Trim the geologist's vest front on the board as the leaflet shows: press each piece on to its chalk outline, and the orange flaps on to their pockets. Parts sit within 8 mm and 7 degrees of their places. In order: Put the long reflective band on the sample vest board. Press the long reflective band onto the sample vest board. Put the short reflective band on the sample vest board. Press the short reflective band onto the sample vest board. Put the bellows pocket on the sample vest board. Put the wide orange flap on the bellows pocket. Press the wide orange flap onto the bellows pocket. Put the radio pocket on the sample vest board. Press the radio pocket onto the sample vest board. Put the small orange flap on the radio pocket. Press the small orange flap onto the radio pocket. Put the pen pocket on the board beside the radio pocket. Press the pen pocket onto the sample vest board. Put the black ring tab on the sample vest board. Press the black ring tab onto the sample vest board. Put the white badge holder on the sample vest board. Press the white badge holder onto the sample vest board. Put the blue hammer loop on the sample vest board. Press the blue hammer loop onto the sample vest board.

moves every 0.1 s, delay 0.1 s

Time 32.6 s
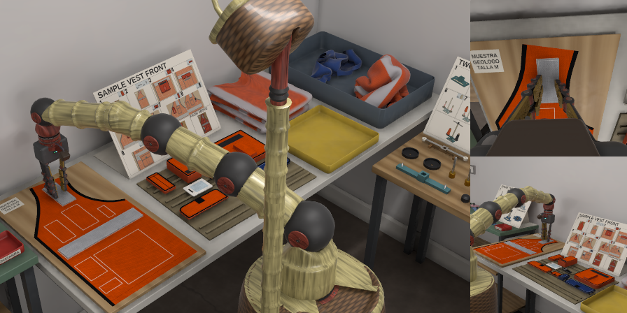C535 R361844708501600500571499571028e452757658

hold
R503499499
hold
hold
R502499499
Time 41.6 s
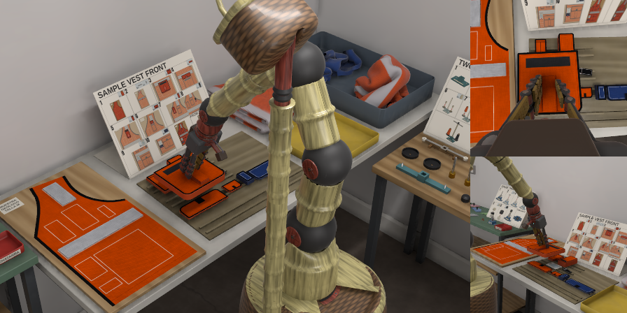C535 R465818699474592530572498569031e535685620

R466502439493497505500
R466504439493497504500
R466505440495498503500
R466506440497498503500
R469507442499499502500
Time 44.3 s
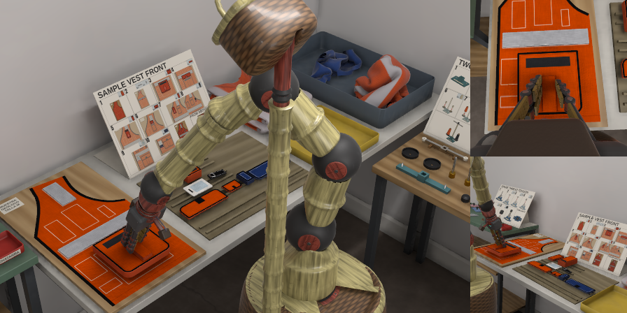C535 R430835639471591530570499571031e520694609

R502502500
R502501500500500500510
R501500500500500500508
hold
hold
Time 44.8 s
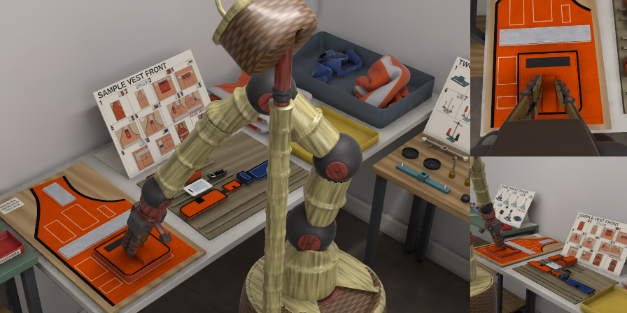C535 R430838639470591530570499571031e519695610

hold
hold
hold
hold
hold
hold
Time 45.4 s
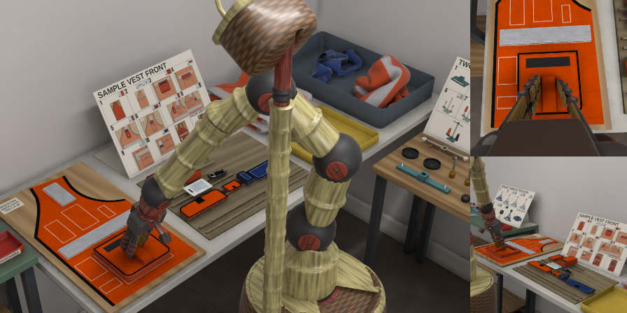C535 R430838639470591530570499571039e519695610

hold
hold
hold
hold
R502499500
hold
hold
R501500500
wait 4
R501495500
R502488501
R503477503
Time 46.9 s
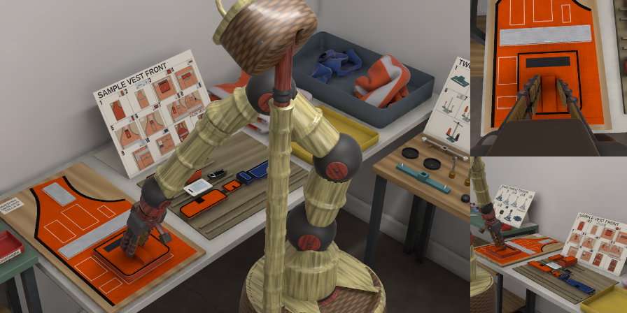C535 R430837639470591530570500571039e519695610

R506469507500498499535e520490499
R510471513499493499500
R514478518497488498500
R515482521497486498500
R515485523499484498500
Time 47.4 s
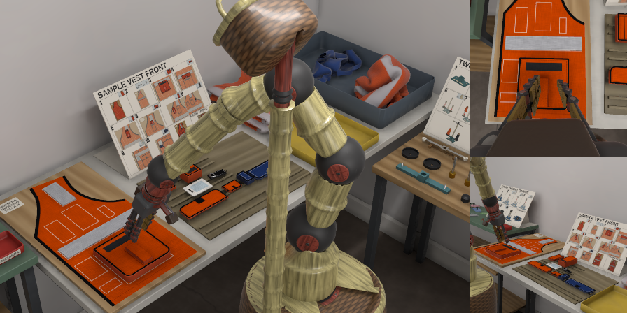C535 R434826643469592525563500577039e529689610

R517489525502481499500
R519492527505480499500
R522495530509477496500
R523498532512475494500
R524501533514473492500
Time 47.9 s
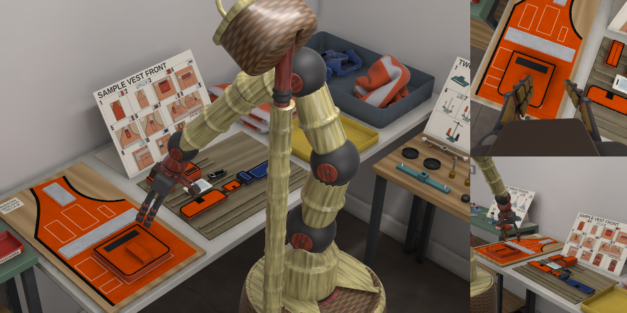C535 R442821656465592517534495594074e535685612

R524503534515473491500
R524505534515473491500
R524507533514473490500
R524509533512474488500
R524511533508474485500
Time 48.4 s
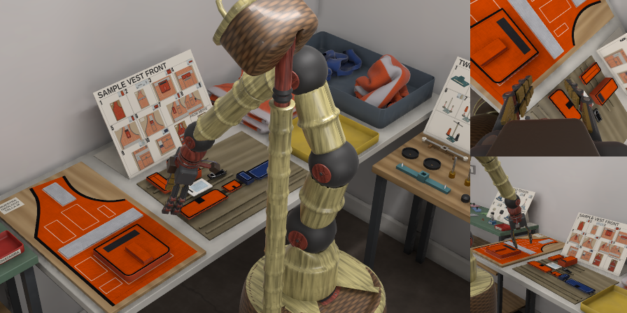C535 R454823673468592522484472594074e535685614

R523512531501476482500
R522513528493480479500
R519513524490484480500
R516512520489487483500
R514510514492490489500
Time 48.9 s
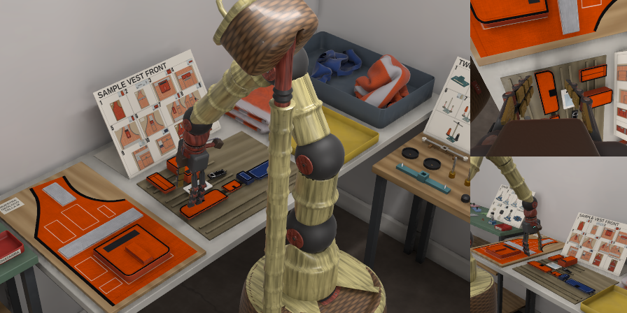C535 R464830688489599509441486580074e525688628

R511508511495493494500
R507504506498496497500
hold
hold
R500499500
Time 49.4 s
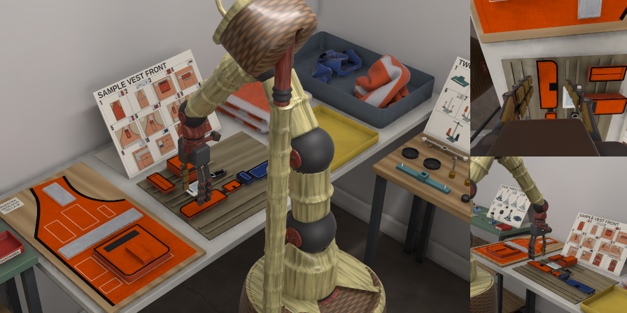C535 R468834693500600499432501573074e519691637

hold
R501499500
R501503499
R502513498
R502521498
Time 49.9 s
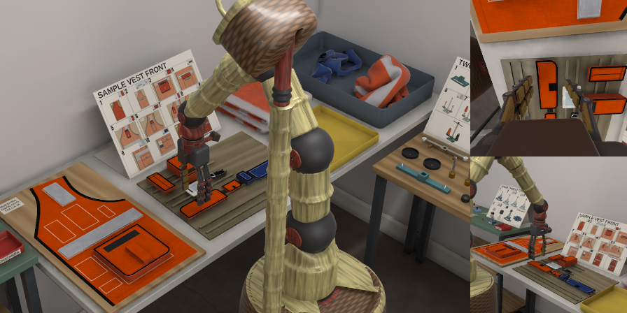C535 R468834693500600500432500573074e518692637

R502522498
R501517499
R501511500500501500500
R502506500
R502503500500500500500
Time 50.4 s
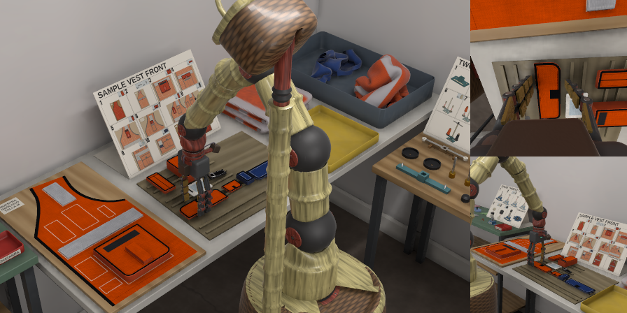C535 R468844693501600500432501573074e514695642

R501500500500500500475
R501499499
hold
hold
hold
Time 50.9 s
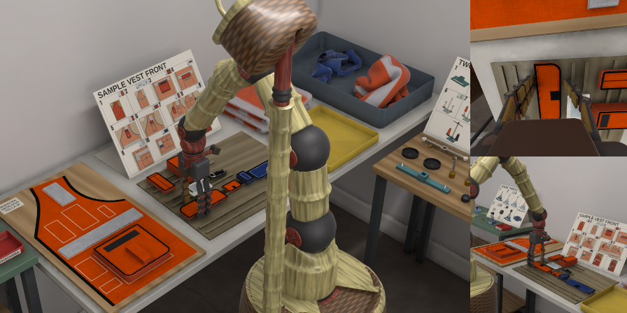C535 R468845693501600499432501574068e514696643

hold
hold
hold
R501495500
R500486499
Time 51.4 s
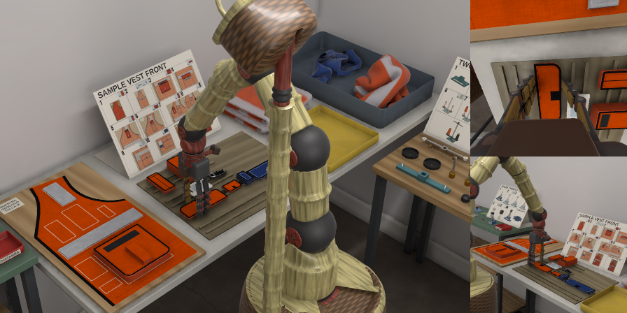C535 R468845693501600500432501574059e514696643

R498476498501503502500
R494470495504512504500
R491469492506521508500
R488473490508527513500
R486478489509529517500e522487472
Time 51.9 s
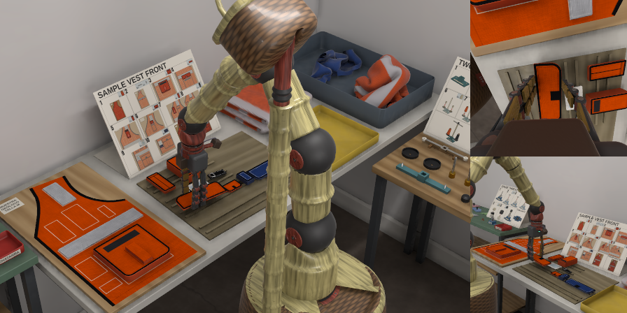C535 R466834691496600505445493583059e520690634

R486483488507530519500e520490475
R485485488504530519500e516494478
R485488487499531517500e511497484
R484489487494532516500
R484492486490532514500
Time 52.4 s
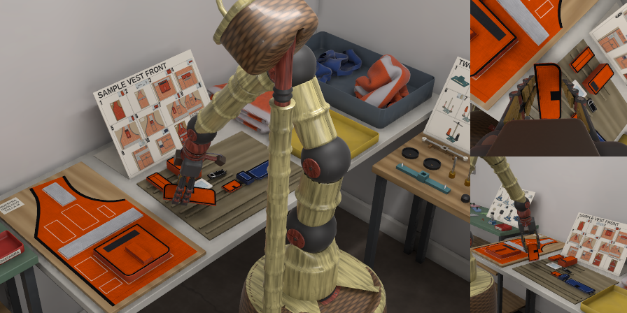C535 R458826685474593524502475597059e530686620

R484493486488532512500
R484494486487532510500
R485495486487532510500
R485497485487532510500
R485497485486533511500
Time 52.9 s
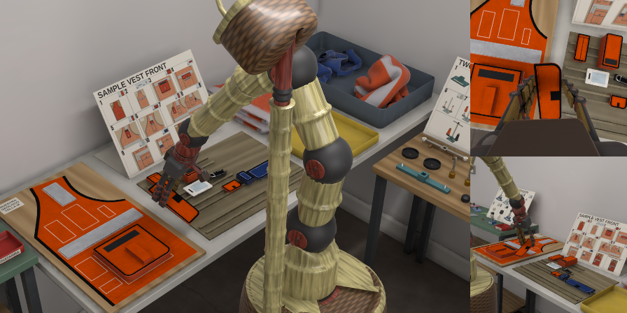C535 R448823677469592523564502577059e530685618

R485498485486533510500
R485499485486532510500
R484500486486532509500
R484500485485532509500
R484501485485532507500
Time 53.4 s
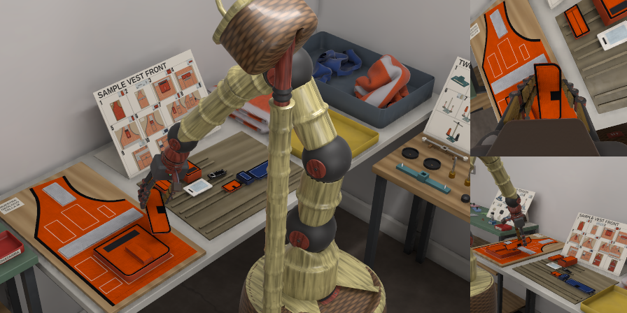C535 R440823670467592521592526531059e527686618

R484502484484532504500
R484503484483532498500
R485506484483531492500
R484507485484529488500
R485508485485527486500
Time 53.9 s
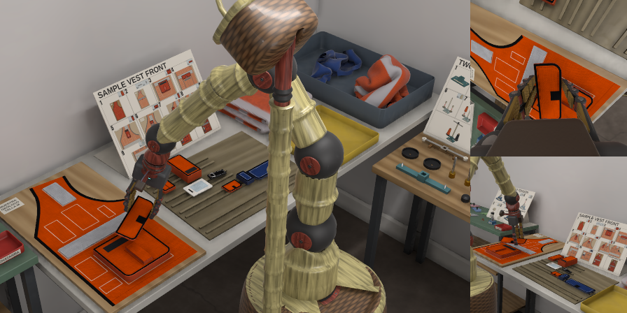C535 R432826662477597512591526468059e517688620

R487508486489524487500
R490508487493519490500
R492506490496514494500
R495504494498509498500
R499502497499504500500
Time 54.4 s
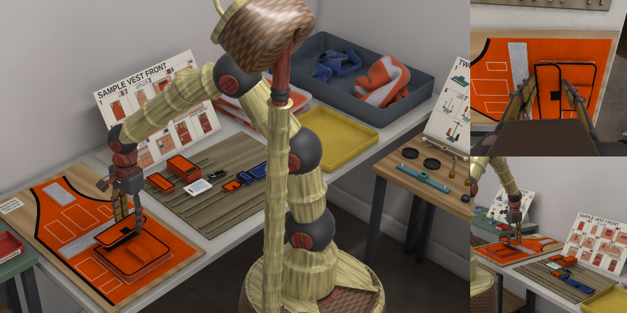C535 R425830655500600500574500432059e500694625

R501500499
hold
hold
R502503500
R503509500501500499500
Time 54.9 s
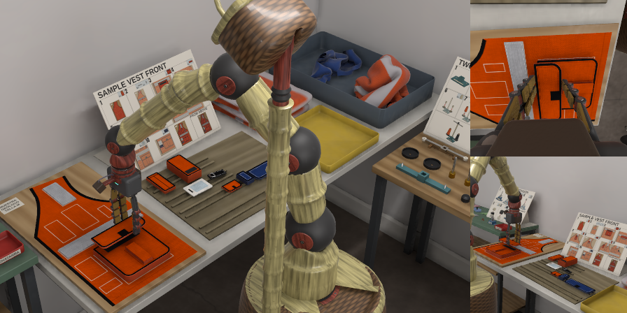C535 R424831655501600499571499430059e499695625

R503514500
R501515500
R501512500500500501500
R502507500
R502503500
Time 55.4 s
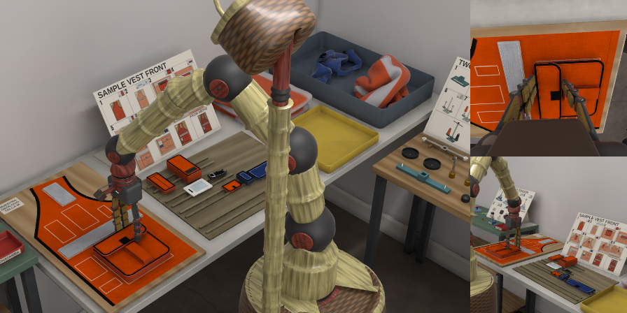C535 R424839655501600500571499430059e495697626

R502501500500500500510
hold
hold
hold
R501498500
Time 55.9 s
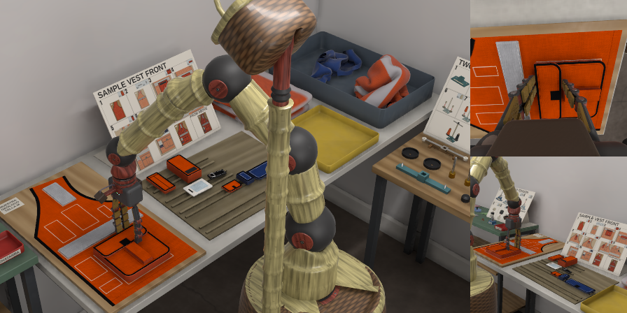C535 R425840655501600500571499430063e495698627

hold
R501497500
R501493500
R501490500
R501491500
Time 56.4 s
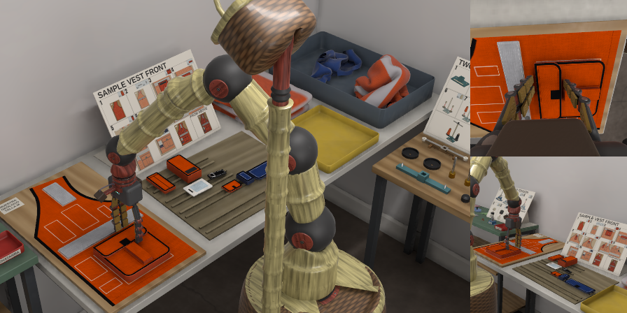C535 R424838655501600500571499430069e495697627

hold
R501498500
R501499500500500500469
hold
hold
hold
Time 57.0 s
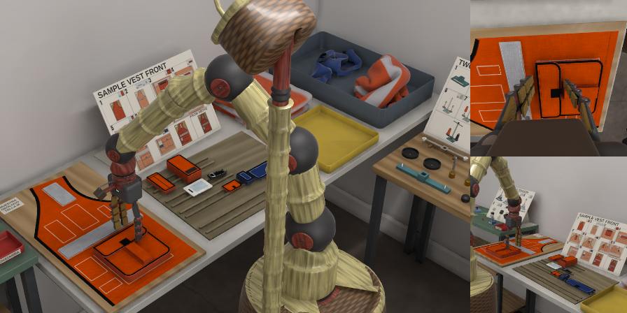C535 R424837655501600500571499430069e496697626

hold
hold
hold
hold
hold
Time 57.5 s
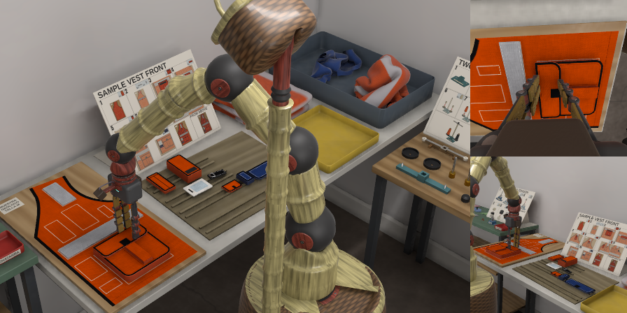C535 R424837655501600500571499430038e496697626

R502499500
R502500500
hold
R501500499
hold
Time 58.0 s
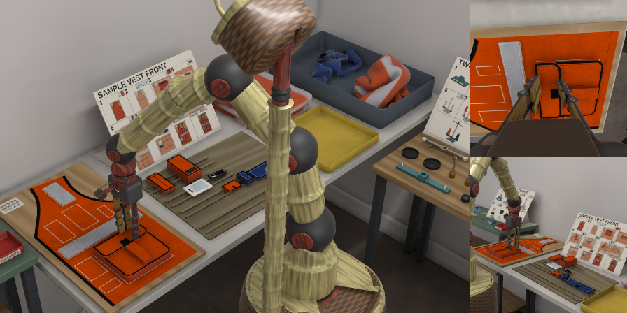C535 R424838655501600500571499430038e496697626

R501499500
hold
R501499500
hold
hold
R502500500
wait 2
R502494500
R502488501
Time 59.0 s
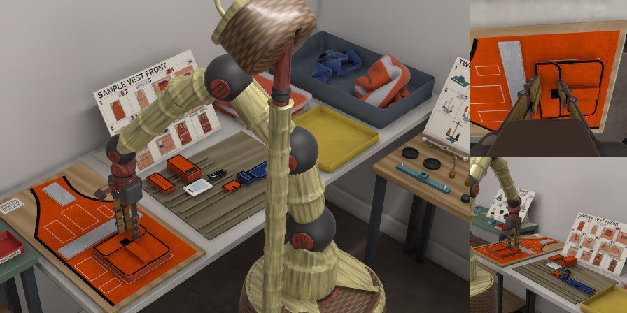C535 R424838655501600500571499430038e496697626

R503477504
R505469510501500502540
R509466524504501508540
R514470537508501515540
R518478544512500520540
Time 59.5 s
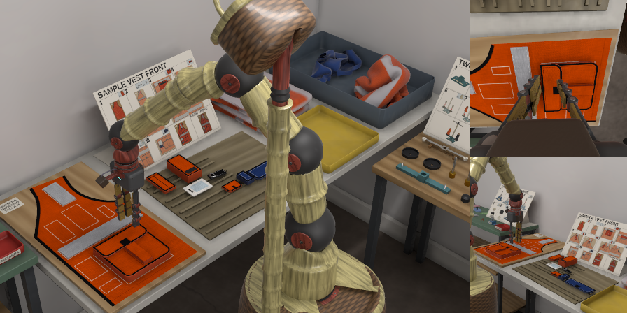C535 R426827660497600502571504429038e504692625

R518484547515500521540
R519491550514501516540
R520495554511502508540
R522500557508502502540
R523502558506502499540
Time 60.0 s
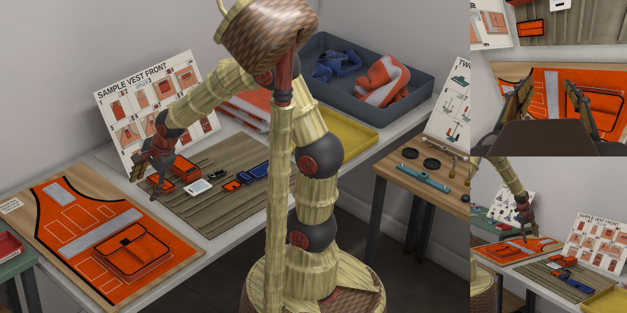C535 R435820684468592522564538433074e521688624

R524505557505502497540
R524507556504502496537
R524509555501502494500
R523511554496502491500
R522513548489502486500
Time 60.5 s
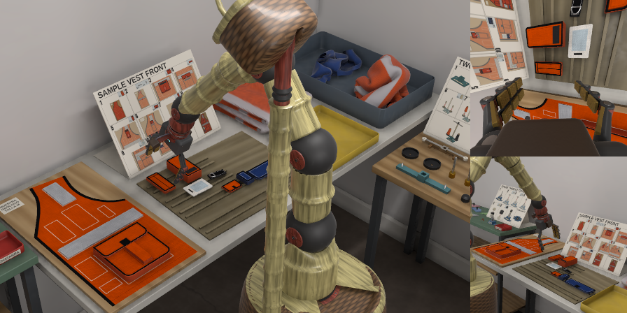C535 R446824713473592528564539434118e519691636

R520514542483501483500
R517513535483501484500
R514512530486501487500
R511510521491501492500
R508507514496500496500
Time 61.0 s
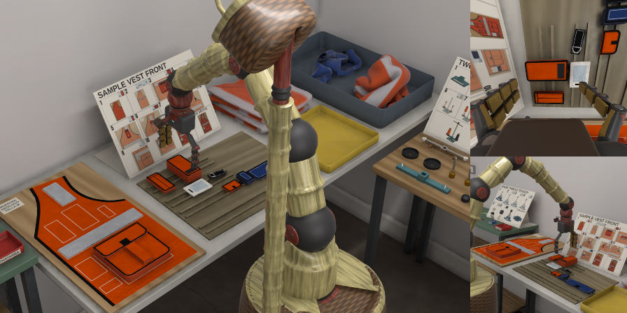C535 R455831735498600504568504427129e508703660

R505503507
hold
hold
hold
hold
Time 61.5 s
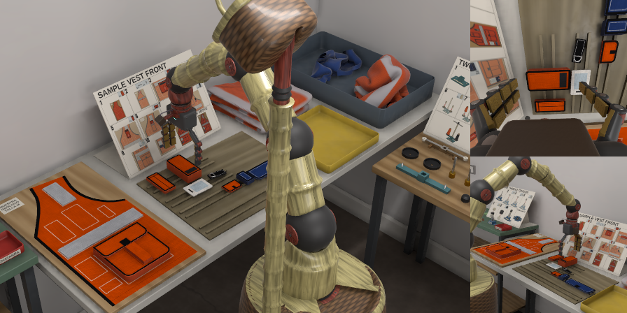C535 R457833739501600500568499427129e506707665

R500511499500500501500
R500522499
R501526499
R500519500
R501512499
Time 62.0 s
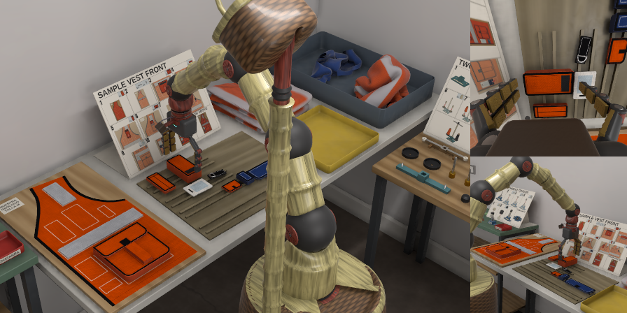C535 R456840739501600500568499427129e505710667

R501507499
R501502500
R501501500500500501475
hold
hold
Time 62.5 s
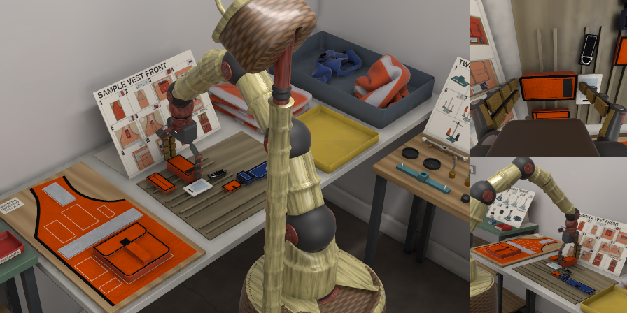C535 R456845739500600500568500427129e504712669

hold
hold
hold
hold
hold
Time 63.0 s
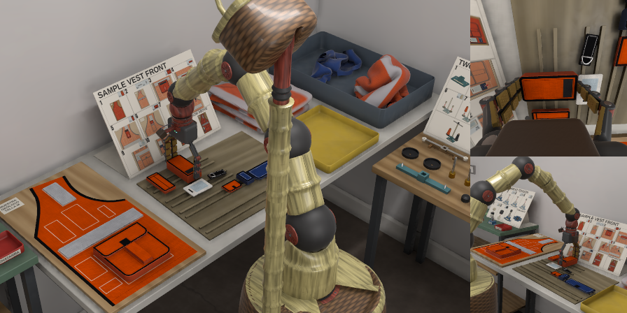C535 R456845739500600500568500427114e504712669

R501497499
R500489498
R497479496501499500500
R490469492504492502500
R484467487507484503500
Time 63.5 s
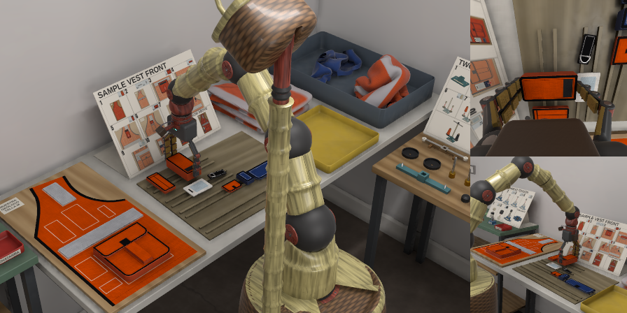C535 R456841738500600500569500427114e505710667

R479470483512477506500
R476477482515474508500
R475483482518473508500
R475487482518472507500
R475490481517471505500
